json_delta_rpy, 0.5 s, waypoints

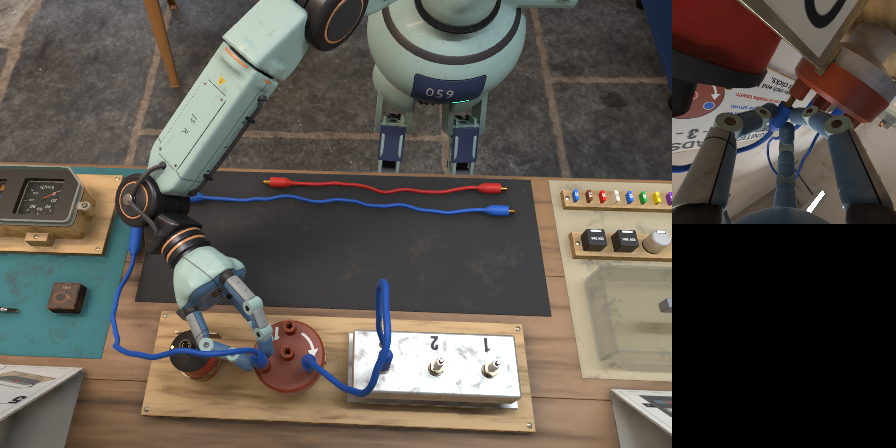R 652 -306 125, 77 63 -10, -64 77 -4, 13, tips 0 -16 149, 9 10 146, -10 10 146. Base. Camera 811 -193 772, -46 -3 -89, -4 100 -1

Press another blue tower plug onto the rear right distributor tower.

{"arm": {"position": {"x": 0.3, "y": -0.3, "z": -13.5}, "rotation": {"roll": -6.0, "pitch": 1.0, "yaw": 0.5}, "grip": 0.01, "thumb": {"thumb_x": 0.0, "thumb_y": 26.0, "thumb_z": -14.4}, "index": {"index_x": -4.1, "index_y": -17.3, "index_z": -6.3}, "middle": {"middle_x": 4.8, "middle_y": -17.1, "middle_z": -6.5}}, "base": {"forward": -0.5, "left": -0.3, "turn_left": 0.0}}
